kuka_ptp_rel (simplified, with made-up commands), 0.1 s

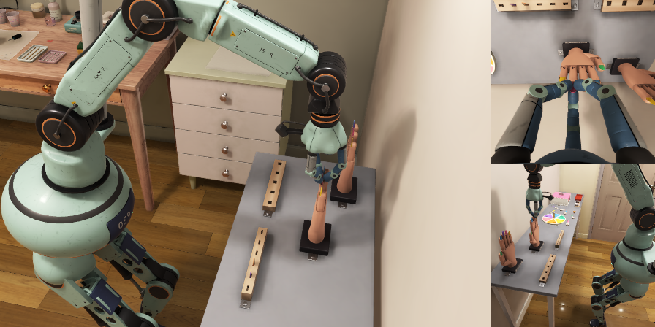R joints -4 25 80 -1 61 -57, 559 34 230, 7 0 -100, 48 88 4, 4, tips 0 -9 146, 9 5 147, -9 5 146. Torso joints 257. Base. Camera 589 -789 938, -19 74 -64, 97 25 1

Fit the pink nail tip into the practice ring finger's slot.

GRIP(16.0)
SET_thumb({thumb_x 0.0, thumb_y -1.0, thumb_z -0.1})
SET_index({index_x 1.3, index_y 0.7, index_z -0.1})
SET_middle({middle_x -1.6, middle_y 0.4, middle_z 0.1})
